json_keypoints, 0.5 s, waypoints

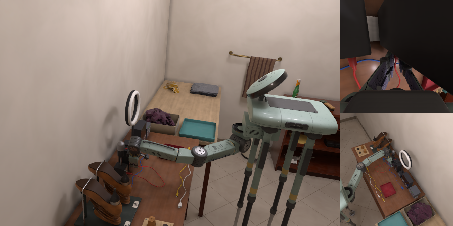R 857 207 854, 11 -45 -89, -1 -89 45, 10. Base. Camera 466 1672 1921, 12 -90 -42, -98 -17 8
{"arm": {"points": [843.5, 260.6, 960.8, 857.0, 220.3, 847.5, 856.8, 193.1, 861.3]}, "base": [0.0, 0.0, 0.000]}

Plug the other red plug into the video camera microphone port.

{"arm": {"points": [843.5, 260.7, 960.5, 857.4, 225.1, 844.8, 857.1, 188.0, 863.7]}, "base": [-0.4, 0.2, 0.000]}
